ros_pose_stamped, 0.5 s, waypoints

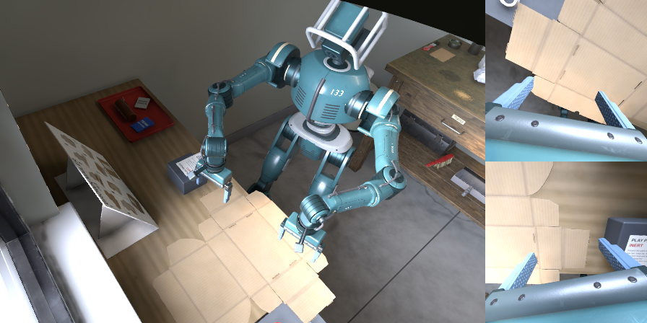R 599 -104 984, 0 0 -100, 0 -100 0, 110. L 599 236 986, 0 0 -100, 0 -100 0, 110. Base. Camera 1201 339 1957, -59 -34 -74, -59 80 11
right_pose: {position: {x: 0.5990, y: -0.1039, z: 0.9838}, orientation: {x: 1.000, y: -0.001, z: 0.001, w: 0.001}}
right_gripper: {position: 0.1100}
left_pose: {position: {x: 0.5993, y: 0.2362, z: 0.9858}, orientation: {x: 1.000, y: -0.001, z: -0.002, w: 0.001}}
left_gripper: {position: 0.1100}
base: {forward: 0.0000, left: 0.0000, turn_left: 0.000}

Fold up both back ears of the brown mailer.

right_pose: {position: {x: 0.5992, y: -0.1032, z: 0.9837}, orientation: {x: 1.000, y: -0.001, z: 0.001, w: 0.002}}
left_pose: {position: {x: 0.5997, y: 0.2370, z: 0.9854}, orientation: {x: 1.000, y: -0.001, z: -0.002, w: 0.002}}
base: {forward: 0.0138, left: 0.0480, turn_left: -0.066}
